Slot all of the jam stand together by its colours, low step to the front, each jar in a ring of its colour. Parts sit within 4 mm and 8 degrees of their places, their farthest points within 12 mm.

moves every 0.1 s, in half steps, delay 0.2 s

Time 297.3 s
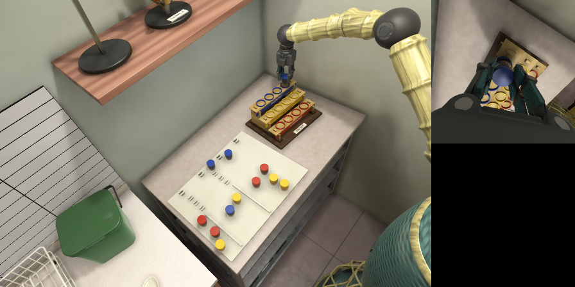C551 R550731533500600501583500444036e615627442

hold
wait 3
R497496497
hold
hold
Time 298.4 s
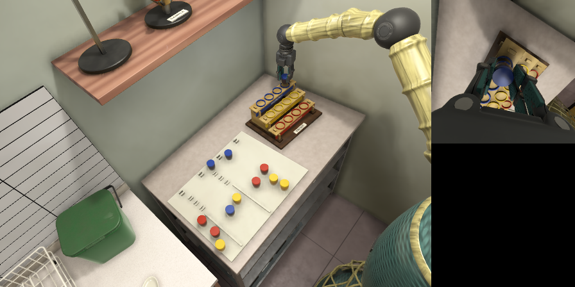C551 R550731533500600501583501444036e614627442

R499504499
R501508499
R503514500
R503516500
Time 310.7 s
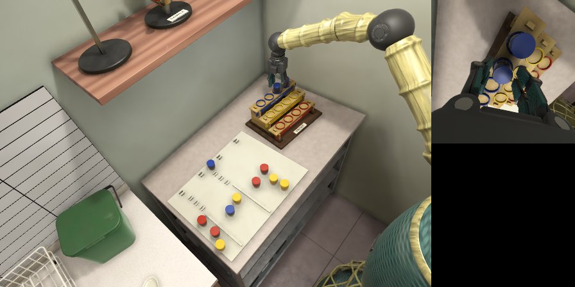C551 R539732523499600499582500443050e609626439

R431474436e466476466
R422502428501500499506e458486468
R420518426
R422524425
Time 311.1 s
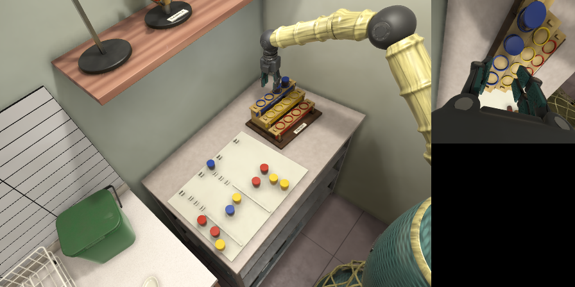C551 R527723512499600499583501444050e605620433

R425522425
R425524425
R423524427e452506473
R423526427e452510473
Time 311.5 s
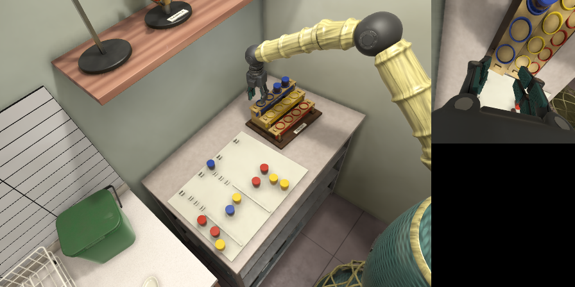C551 R510729496499600500582500443056e593619425

R424528428e449510470
R423526427e446512467
R423524427e445514466
R423526427e445518466
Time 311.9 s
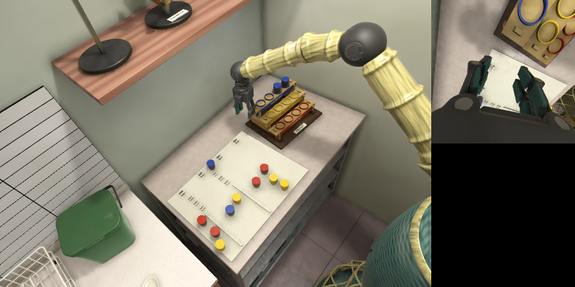C551 R493735480500600499582500443056e582621419

R423526427e447520465
R423526427e447522465
R425526425e445524463
R423526427e447526462
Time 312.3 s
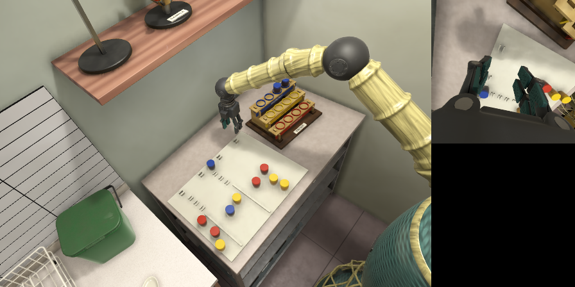C551 R477741463499600499582500443056e569625411

R424526428e447532462
R426530430501498501500e447536465
R428536433e449538465
R439542442500500500500e453542472
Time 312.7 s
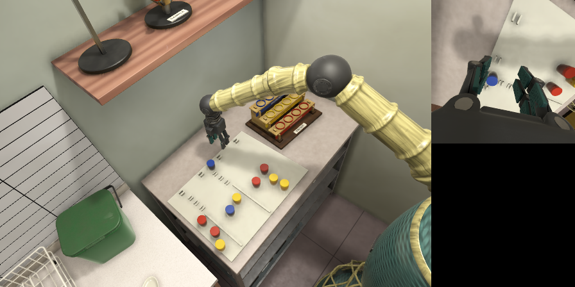C551 R460747447500600499583500444056e557631402

R457546458
R476542476
R491532490
R499518499
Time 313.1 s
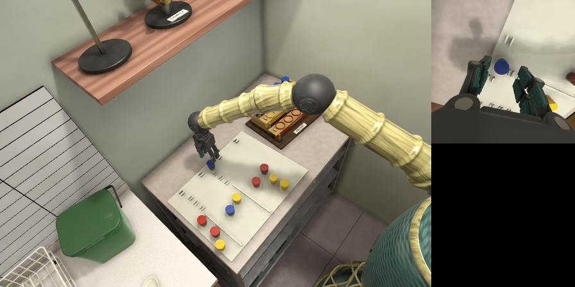C551 R448756436500600500583500444056e547640396

R501510499
hold
hold
hold
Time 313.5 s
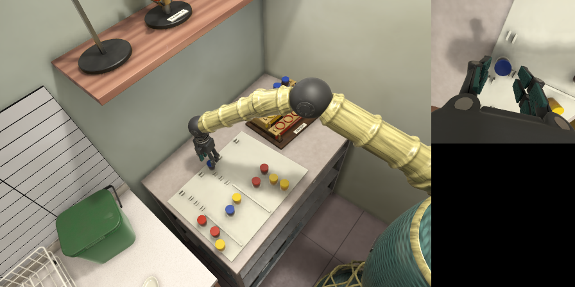C551 R448760435500600499583500444056e545643396

hold
hold
R501500501
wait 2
R500500500
hold
R500502500
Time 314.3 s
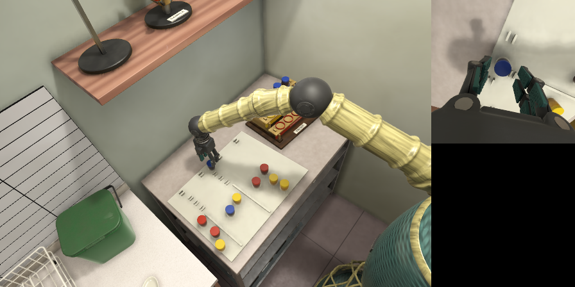C551 R448760435500600500583500444056e545643396

R500510500
R500520500
R500530500
R500536500
R499532499
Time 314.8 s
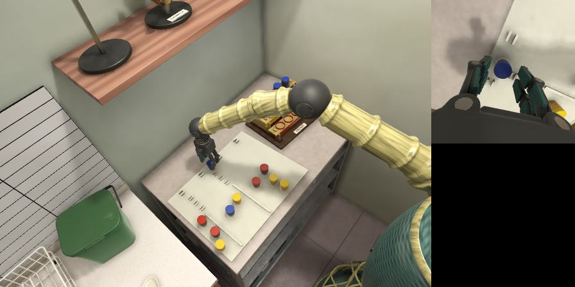C551 R448763435500600499583500444056e544644396

R499524499
R500512500
hold
hold
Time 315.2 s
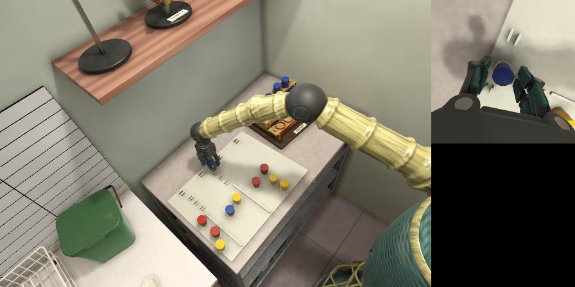C551 R448770435500600499583500444056e542648397

R501498499501500501477
hold
R499500499500500500500
hold
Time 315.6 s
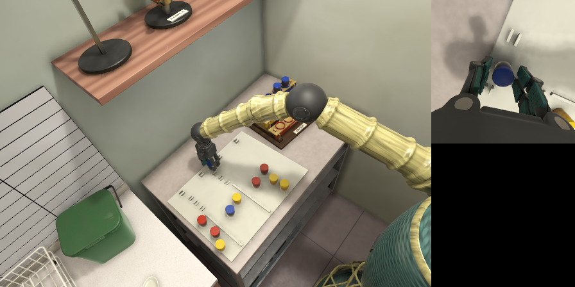C551 R448770435499600500583501444044e542648397

R500498500
R501482499500500500495
R504462502
R515434514e525460507
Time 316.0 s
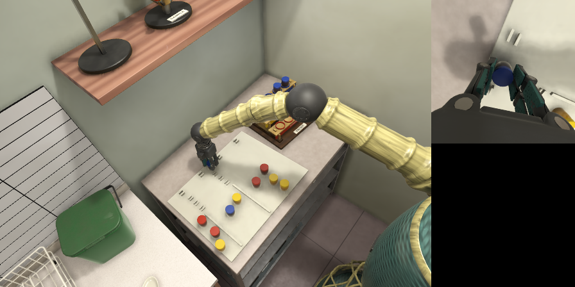C551 R448769435499600500583501444036e542648397

R530418527
R547418546
R559430557
R566444564
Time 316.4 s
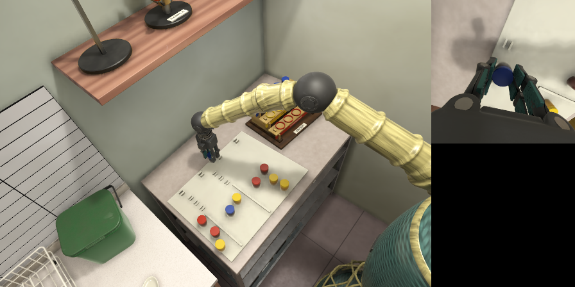C551 R452755440499600500583501444036e548640397

R572452567
R573458569e557466540
R574462570
R576468572
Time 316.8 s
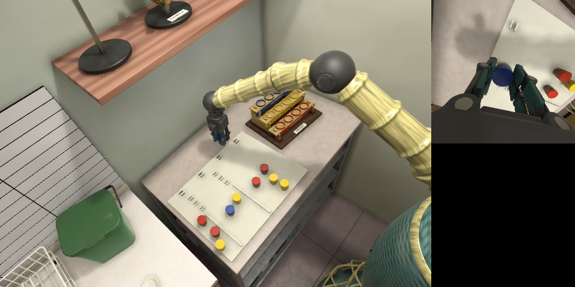C551 R467743454499600500583501444036e559629403

R575468575
R576468572
R574466570e556482535
R576468572e556486535
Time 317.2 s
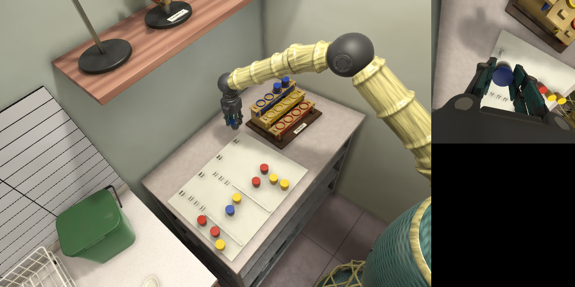C551 R483736470499600500583501444036e572623412

R576468572e554488533
R576468572e554490530
R576468572e552492531
R574470573e551496530
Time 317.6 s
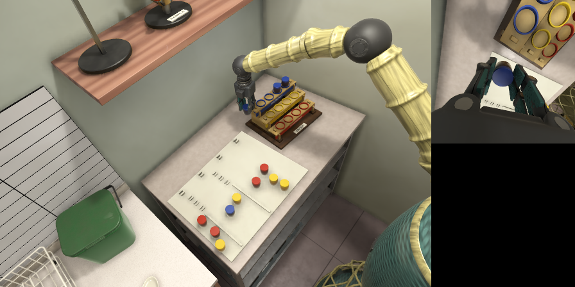C551 R500729487499600500583501444036e585619419

R575472575e549498531
R576486572e548506532
R572498567e542510532
R555520552e527516530
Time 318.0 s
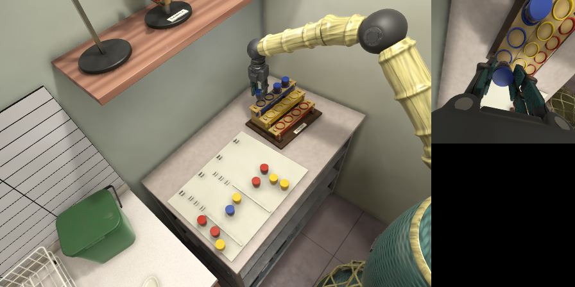C551 R517723503499600500583501444036e596618426

R535536533e513518523
R515538514e501516513
R503526503501500499500e497510506
R500512497
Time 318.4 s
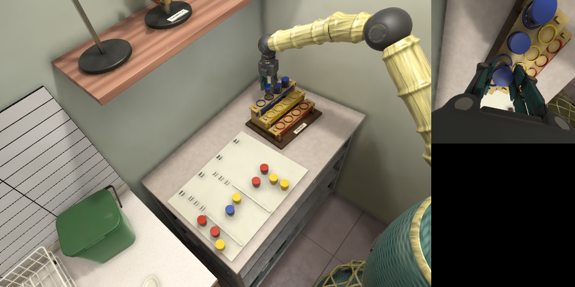C551 R527728514499600500583501444036e603621433

R499506496
hold
hold
hold
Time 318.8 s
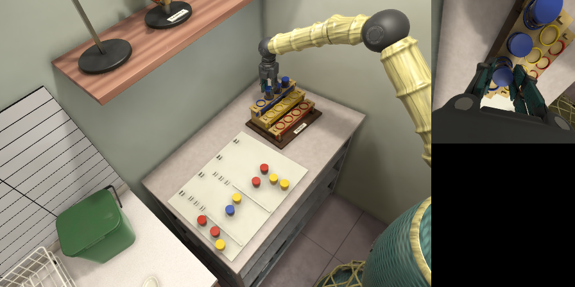C551 R527731513499600501583501444036e602623434

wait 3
R499498499
hold
hold
R500498497
hold
hold
R500502500
R503508500
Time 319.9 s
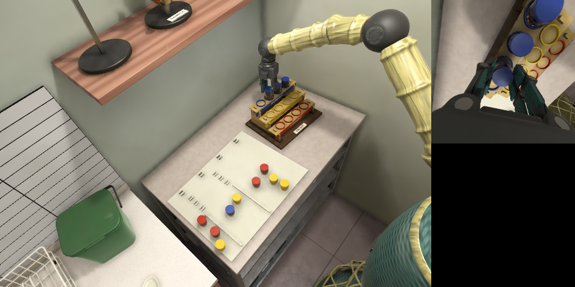C551 R527731513499600500583501444036e602623433

R503514500497500500500
R501516499
R499514499500500500500
R499510499
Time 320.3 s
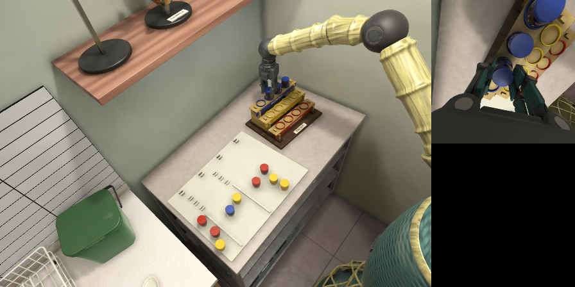C551 R528733513499600500583500444036e602624434

R499504499
hold
hold
R501500499500500500514
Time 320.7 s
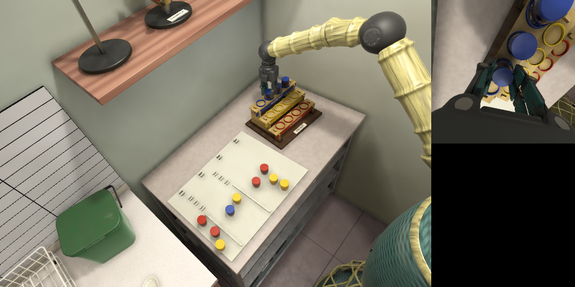C551 R527735513500600500583500444036e601625435

hold
hold
R499498499
R499490499
R499472499
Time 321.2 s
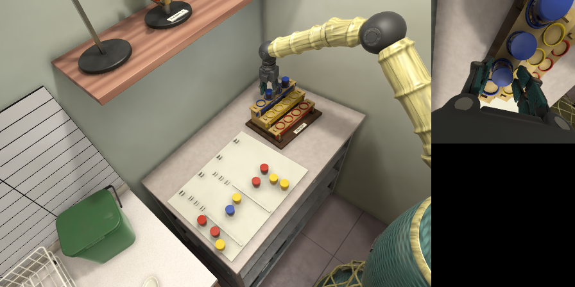C551 R528736513499600500583500444050e602625435

R494452487
R486436464
R475446436e502456460
R463470415e492458456
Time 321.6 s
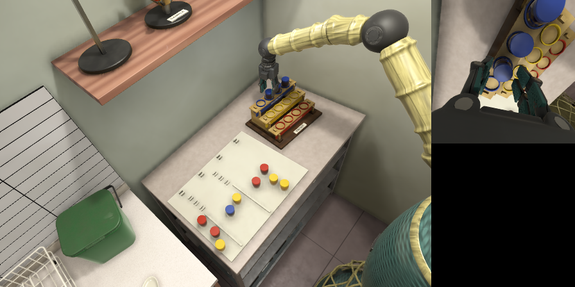C551 R527730513499600500583500444050e602622433

R458498403500500500506e483464454
R456512400e475468455
R457516401e474474456
R458520400e470478457
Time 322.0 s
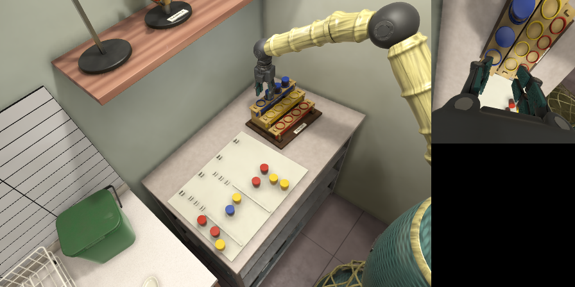C551 R520723495499600500583501444052e601613423

R458522400e468482456
R458522400e467484454
R458522400e465486456
R458520400e465488456
